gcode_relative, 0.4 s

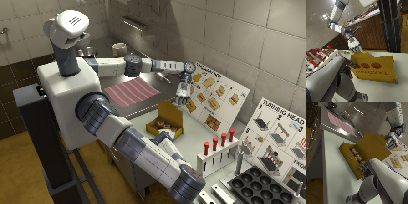R 400 -80 38, 16 20 -97, 61 75 26, 54, tips 15 -1 125, 15 94 126, 7 44 74, -10 41 66, -21 39 59. L 577 50 127, -24 -1 -97, 64 75 -16, 54, tips 15 0 124, 15 -95 126, 6 -43 74, -10 -40 66, -22 -39 59. Base. Camera -112 -909 953, 41 73 -55, 85 -52 -6

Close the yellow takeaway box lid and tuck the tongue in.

T1 G91 G1 X2.1 Y1.2 Z0.1
T2 G91 G1 X-36.2 Y-10.1 Z-11.2 A-0.1 B-0.1 C-0.1 S54.5
